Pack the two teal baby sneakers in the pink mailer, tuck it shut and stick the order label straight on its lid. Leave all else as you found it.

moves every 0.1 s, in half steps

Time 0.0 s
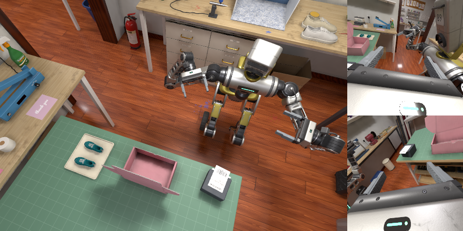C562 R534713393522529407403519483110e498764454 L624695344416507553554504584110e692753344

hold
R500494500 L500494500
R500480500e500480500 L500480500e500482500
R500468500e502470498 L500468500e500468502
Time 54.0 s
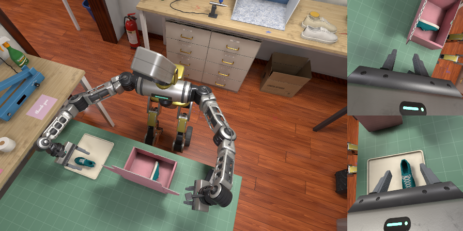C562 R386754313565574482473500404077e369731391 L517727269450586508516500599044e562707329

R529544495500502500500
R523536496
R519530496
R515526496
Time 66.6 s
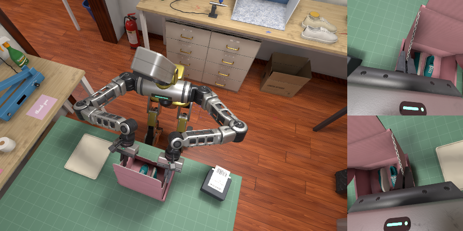C562 R443732303477577440407501537002e393707365 L495734285480572434404499528002e575702335

R505526511467502511500 L503526510466498513500
R503528510466500513500 L503528508467500511500
R501530510466498513500 L503528506467502511500
R501530508468496513500 L506528505467504509500
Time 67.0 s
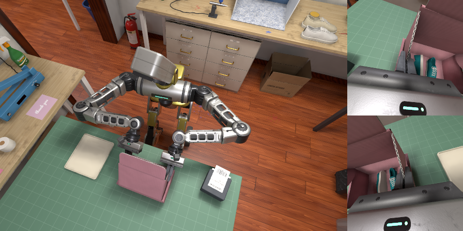C562 R444737305472559424407502536002e390710366 L496739287474552419404498529002e582710337

R499526506475496511500 L504524502473504505500
R500520504481496510524 L502518500479504504500
R500512502489498505500 L500510500490502503500
L500504500498500500500
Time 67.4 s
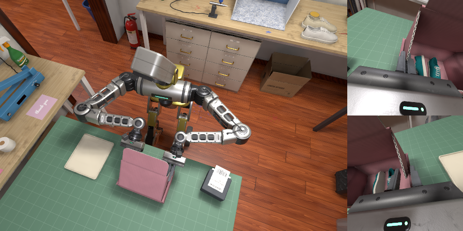C562 R444742306470544415406501534026e390714366 L496743287470537412405499531002e585716337

hold
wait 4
R498500498
hold
R498500498
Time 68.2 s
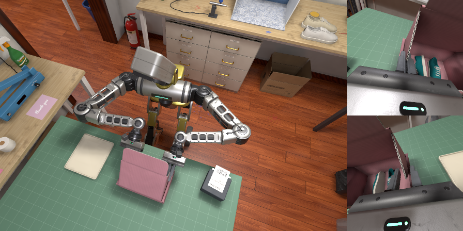C562 R444741306470544415406501534026e389714366 L496743287470537412405499532002e584716337

hold
hold
R508494521e506476501
R513488544e508456503
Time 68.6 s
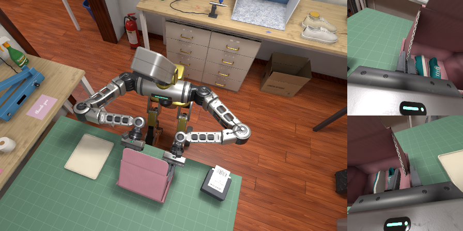C562 R445741309470544415406501534026e390712366 L496743287470537412405499532002e584716337

R506482555504494504500e500446516
R492482555511488507500e478452534
R471482545517482510500e452472555
R455482529519476514500e432490575
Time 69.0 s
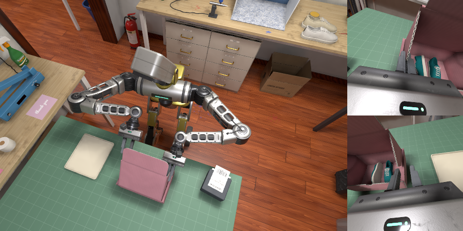C562 R441736319476550417403492523026e385702373 L496743287470537412405499532002e584716337

R450480521521474514500e431504581
R454476515521474514500e442510576
R463472508521474514500
R470468499521472514500
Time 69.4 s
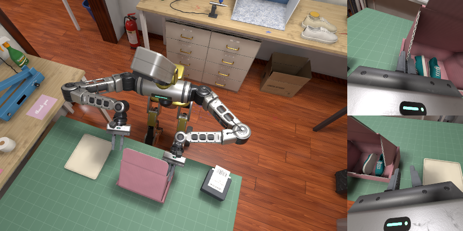C562 R432732322486559421402481504026e372703390 L496743287470537412405499532002e584716337

R479462490521472514500
R484456484520474516540
R490452479520474516500
R495450473520474516500
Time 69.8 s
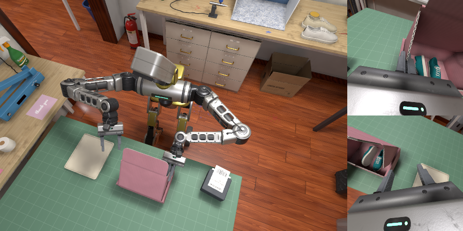C562 R429721318495571430407471477066e372701394 L496743287470537412405499532002e584716337

R497448472521474514500
R499448472521472514500
R501450472520472516500
R503452472520474516500
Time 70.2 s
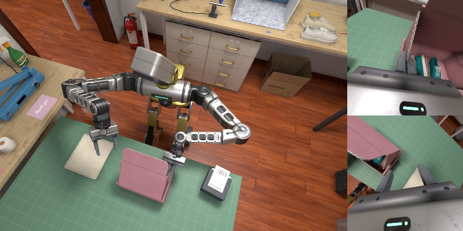C562 R429709312499582442418466453066e377695388 L496743287470537412405499532002e584716337

R507458473519474514500
R513464473519474514500
R519470472518474516500
R527476473520474516500
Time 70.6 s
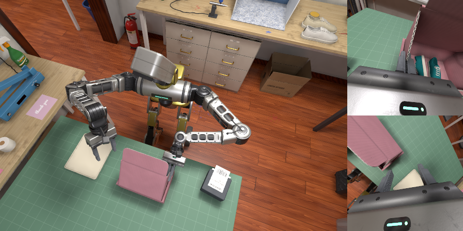C562 R432702306500589455434467433066e388688379 L496743287470537412405499532002e584716337

R535484476521474514500
R543490476519474514500
R549496475519474514500
R553500475518474516500
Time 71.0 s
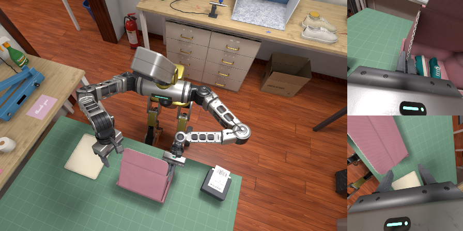C562 R442700301498595470452472416066e404684369 L496743287470537412405499532002e584716337

R555502478519476514500
R552504479517478512500
R552512487511484509500
R549520497506492505500
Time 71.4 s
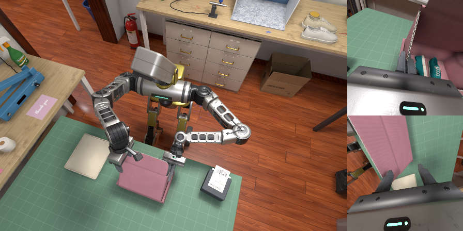C562 R454702298493598480467479408066e423682363 L496743287470537412405499532002e584716337

R539528510502498502500e506498501
R530534521e479494508
R519538526e465500508
R515548526
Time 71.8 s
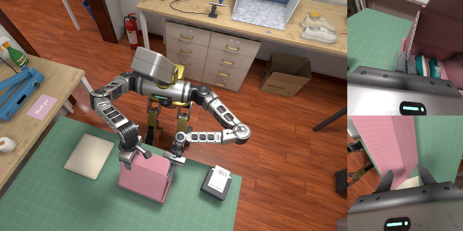C562 R460709302492598480468479408066e421682364 L496743287470536412405499531002e585716337

R510556519
R503560506
R499560494
R496556483500500500496
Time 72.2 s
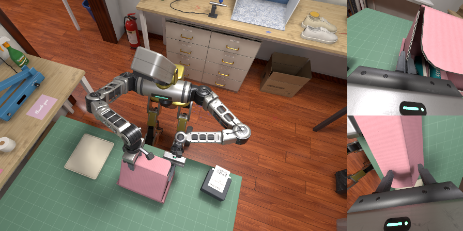C562 R460721303493598480468479408066e415686363 L496743287470537412405498532002e585716337

R494548479
R494540479
R496526485
hold
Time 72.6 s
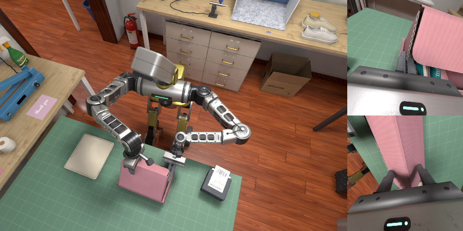C562 R460727300493598481468480408062e414690361 L496743287471537412405499531002e585716337

L498500500
R496502496498500500494 L498500500500500500524
hold
R498502498
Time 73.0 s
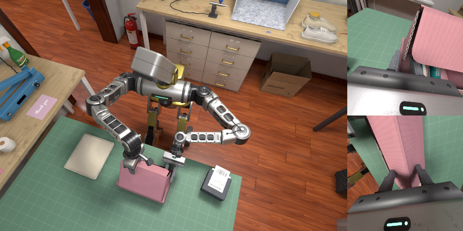C562 R459727300493598480468479408057e414690361 L496743287471537412405499531026e584716337

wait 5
L502502498
hold
hold
hold
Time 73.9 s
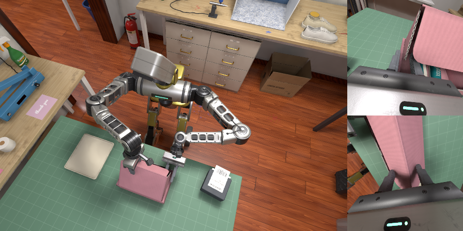C562 R459727300493598480468479408057e414690361 L496743287471537412405499531026e584716337

R498502498 L508492519e509488507
R496502496500500500494 L520482540
R497502494 L538476554505500507500
R499502494502500500494 L550476558511500511500
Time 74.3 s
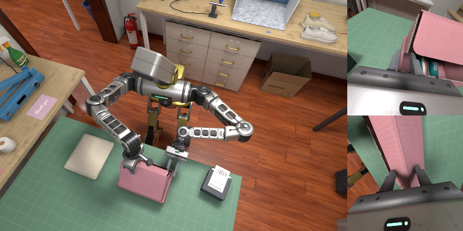C562 R459727300493598480468479408052e414690361 L501740295470538413405497531026e590714341

R499502494 L558484540516498518500
R498502496500500500496 L558494518522496524532
R502508502496500500500 L558500506523496527500
R503516510494500501497 L558500506523498527500
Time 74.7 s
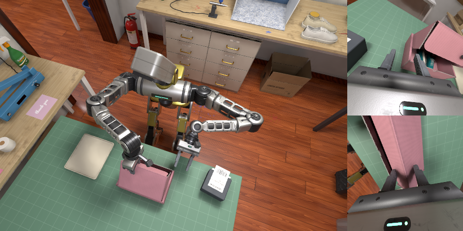C562 R459727299493598479468478408045e414690361 L514738301465545418407476527058e604717356

R504522515492500503500 L558500506525498527500
R504524515487500505500 L558500504523498527500
R504528515485500504500 L556500506523498527500
R506530515483500506497 L558500506525496527500
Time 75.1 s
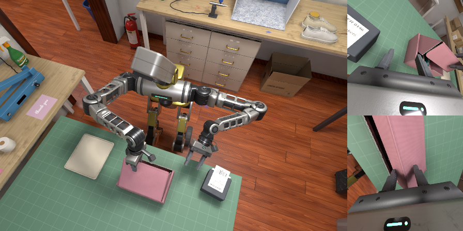C562 R460731303490595470469468410044e409690363 L527738302456551426414453519058e614722375

R504532515483500506500 L556500506523496527500
R505532513485500504500 L556500506523498527500
R503530510490500503500 L556498506523498527500
R503526510496500502497 L556498506523498527500e505520549
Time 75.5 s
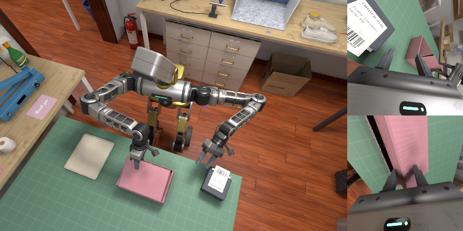C562 R461737306486590459471457415042e406691364 L539737304446553435425434507058e618726390

R504524515506500499500 L556500506525498527500e502524538
R508522521515500496519 L555498508525498527500
R508518523519500494500 L555498508523496527500
R506516519519500494524 L556500506523496527500
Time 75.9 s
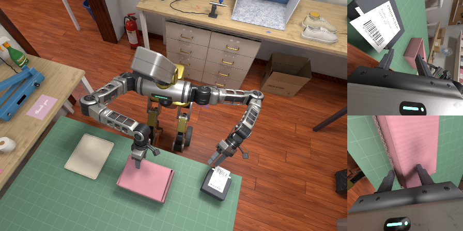C562 R462742309488593466470464412061e406692363 L552737306437552443441420492058e618730398

R505520513513500495500 L554500504525498527500
R505526509508500497500 L552502504525498527500
R503530506 L550506501523498527500
R502528504 L548512499523498527500
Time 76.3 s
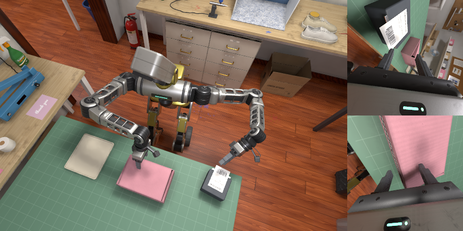C562 R463747311490596472469470410070e405695362 L564737306427548451459412476058e618731401

R502526502 L541522494524496525500
R502522502 L533530489522496524500
R500516500 L524528486518498520500
R500512500 L515522490513500513500
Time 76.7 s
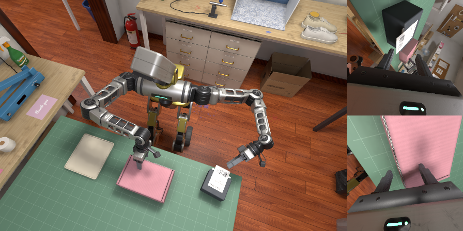C562 R463751312490596472469470410070e405697361 L571742305420541456475411462058e618731400

R500508500 L507512495
L502504498502498500500
hold
L500500500500500500500
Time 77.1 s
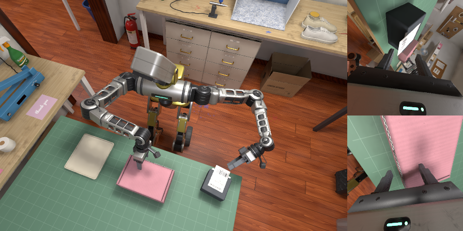C562 R463751312490595472469470410070e405697361 L572744304419540457478412458058e618731399

hold
hold
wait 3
L498500500
hold
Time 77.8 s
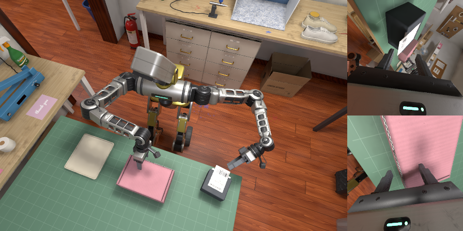C562 R463751312490595472469470410070e405697361 L572744304419540458478412458058e618731399

hold
hold
R490492503 L485506492
R479480508 L469512485500502500500
R467462511 L461512484500504500500e499502476
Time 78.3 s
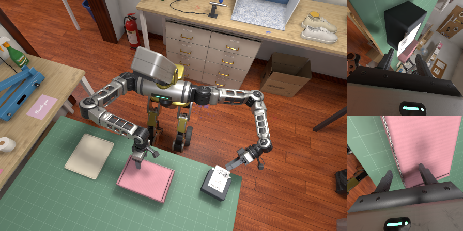C562 R461750313490596472469471410070e403696362 L569745302418540458478412459058e618730397

R463454512 L467510486500502500460e498502478
R469460511 L481506492500502500460
R477472508 L494504499500500500460
R489486505
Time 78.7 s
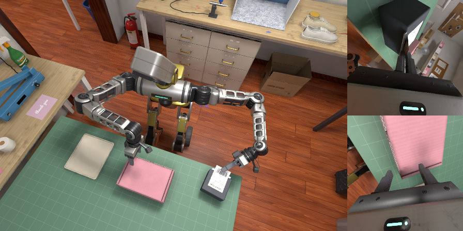C562 R454741315491596472469471410070e398693367 L564747301418540460477412458000e618730394

hold
L500500498500500500500
hold
hold
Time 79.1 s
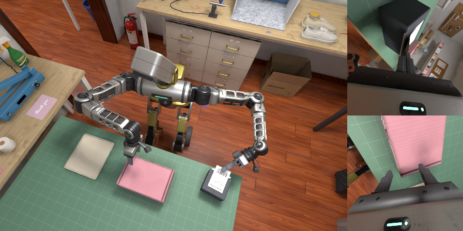C562 R454741315490596472469471410070e397693367 L564747300418540459478412459000e618730394

L500500500
hold
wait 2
R501500492499500492460 L498476496
R500498482498500482460 L497450494
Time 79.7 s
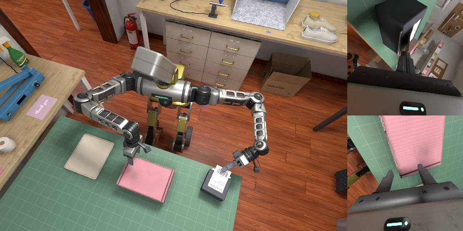C562 R454741314495596472468472410050e397694367 L564743300418540459478412459000e618730394

R495496471497502474460 L497432492
R496494463496502465479 L493422489
R496494461494502463500 L473428491502498500500
R496492461494502463500 L447442492
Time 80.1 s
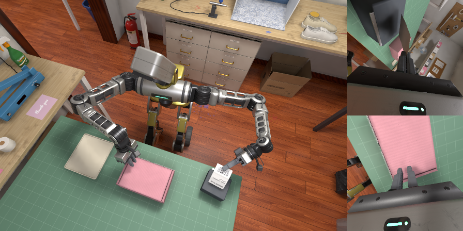C562 R453739306518593469460478411013e390700369 L560728298418540459478412458000e618727389

R496492461494500461500 L422468496502496498500
R496492459494500461500e477534510 L406490498504496498500
R494492459496502463500e481528510 L396500499504496498500
R494490461496502463500e483534506 L396502499504494498500
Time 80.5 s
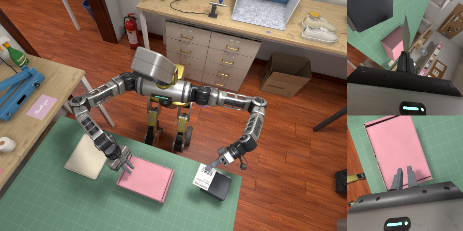C562 R452737297544583465454488412013e385708371 L538725297420543458478414455000e616724382

R496490461494502463500 L395502501504494498500
R494490463494502465500 L395502501504494498500
R495492471495500471500 L396502499504494498500
R498494480498500480500 L396502499504496498500
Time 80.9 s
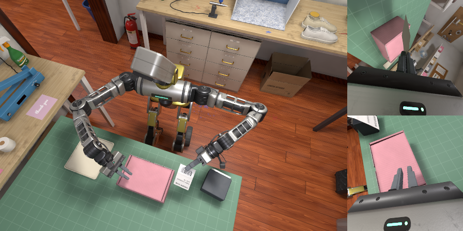C562 R451736290562569462451496413013e383716372 L515725297423545456478415451000e612719369

R499498490499500490500 L397502501504496498500e457458431
R500500496 L397502501504494500500
L396500499504494500500
L396504499504494498500
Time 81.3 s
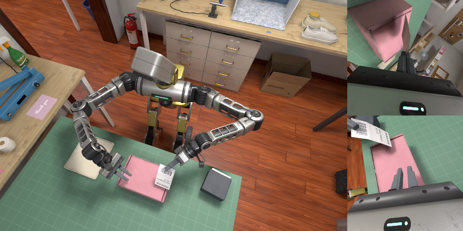C562 R451735289564567462451497413013e383717371 L492726297425548454479417448000e601709353

L398504499504494498500
L403500500504494498500e420462443
L424500500504494498500e432470459
L448500500e452482475
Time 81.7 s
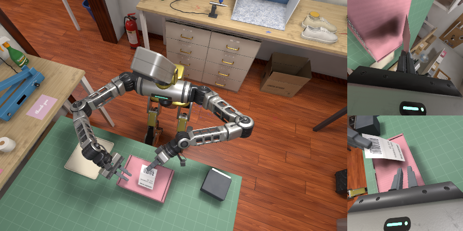C562 R451735289564567462451497413013e383717371 L472726297427550453480419445000e584701340

L474500499
hold
hold
hold
hold
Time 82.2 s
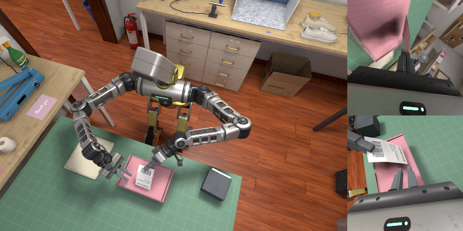C562 R451735289564567462451497413013e383717371 L470726297427550453480419445000e581700339

hold
L500512502
L502524504
L503532506
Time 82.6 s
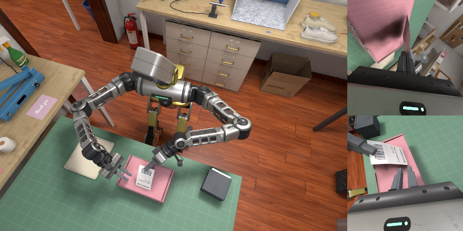C562 R451735289564567462451497413013e383717371 L471730298427550453480419445000e581702339

R504500500 L505536511
R518506498502500498500 L504538515
R537514492 L506536517500502502500
R552520487504500498500 L505532513
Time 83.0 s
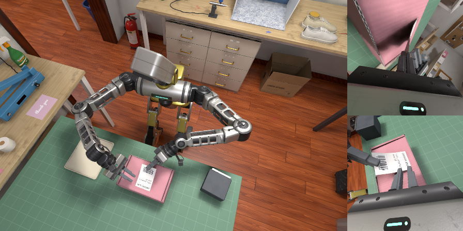C562 R457737288565567463451499413013e385718369 L472738301427549453481419445000e583707338

R560522488504500498500 L503528508502500500500e503530494
R549522491504502498500 L501524506e503530494
R531522495 L502520502e502526496
R516522500 L500514502e504518498
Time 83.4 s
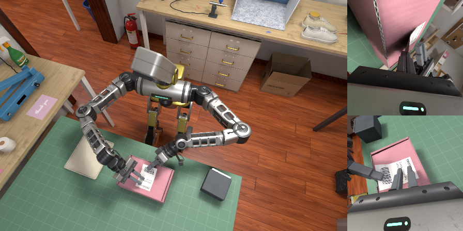C562 R466742286565567464451501413013e390719365 L472743302427550454481419444000e584713337

R510524503 L500510500e500516498
R504526502
R502522502 L500500500500500500513
R500514502 L500498500
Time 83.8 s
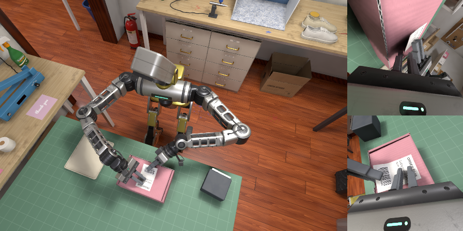C562 R467746287565567464451501413013e390721365 L472744302427550453481419444013e584715337

L500494500
R500510502496498504500 L502492502
R500510502489498505500 L506490505
R498510500489500507500 L517484510
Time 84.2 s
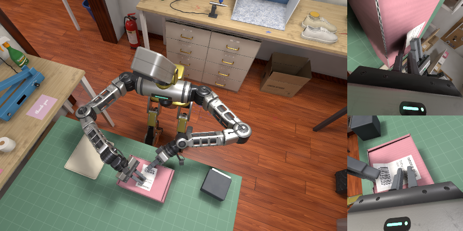C562 R467746287564565460451495413013e389721366 L473742303427550453481419444013e584714337

R500508502491500505500 L528478517
R503496510498500504500 L538472522
R506484521506500501500 L543468527500500500540
R514482542508500499500 L555456534500500500540
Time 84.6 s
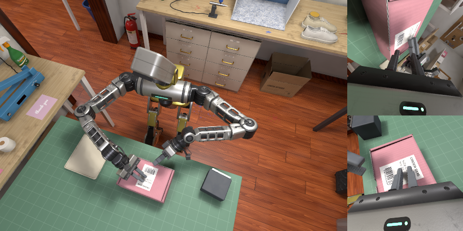C562 R468744290564566460451495413013e388720367 L482735308427550453481419444046e592712344

R522492561506500499500 L562448539500500500539
R520504554e480486520 L553454536
R514510538 L538468524
R506518521 L519484512
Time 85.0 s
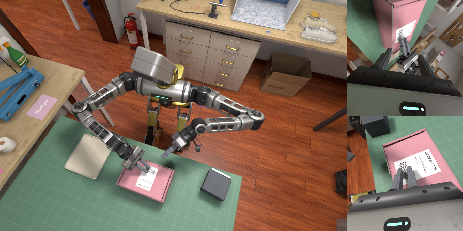C562 R472745301564567461451496413013e384717370 L493726315427549453481419444069e602711354

R501524506
R500516500
R500510500502500500500
hold
hold
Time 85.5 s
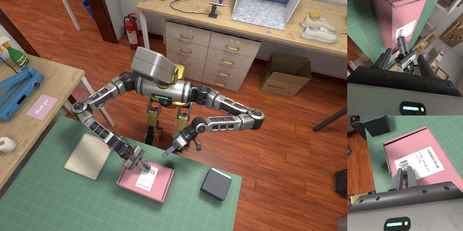C562 R472747301564566461451497413013e383718371 L493726315427550453481419444069e602711355

R496490502
R494470503
R491444507
R488432517
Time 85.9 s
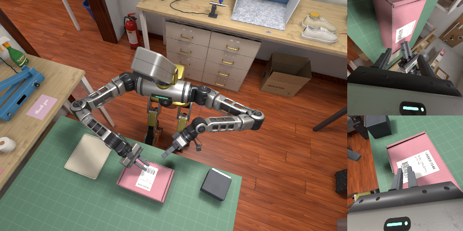C562 R470739303564567461451497413013e383716371 L493726315427550453481419444069e602712355

R488432533
R491438549500500500540
R491444561500498500540
R491452565500498500540
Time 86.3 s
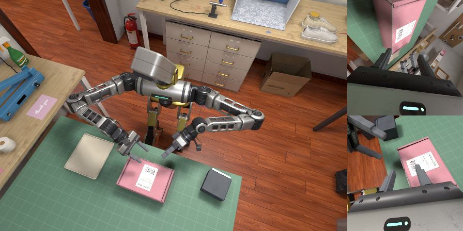C562 R468725314564566462451497413068e379710377 L493726315427550453481419444069e602712355

R494464554500500500527
R496476538
R498488518
R500496504
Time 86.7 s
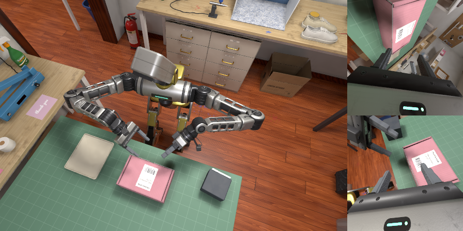C562 R467721321564567461451497413080e376707382 L493726315427550453481419444069e602712355

R500500500
hold
hold
hold
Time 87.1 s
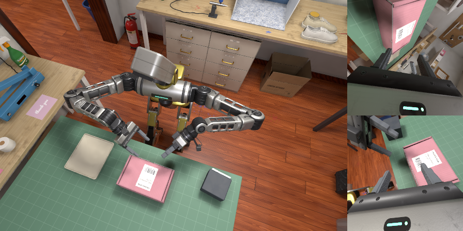C562 R467721321564567462451497413080e376707382 L493726315427550453481419444069e602712355

hold
hold
hold
hold
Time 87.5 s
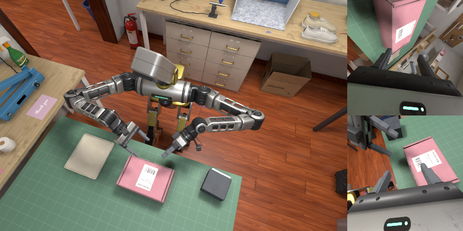C562 R467721321564567462451497413080e376707382 L493726315427550453481419444069e602712355

done
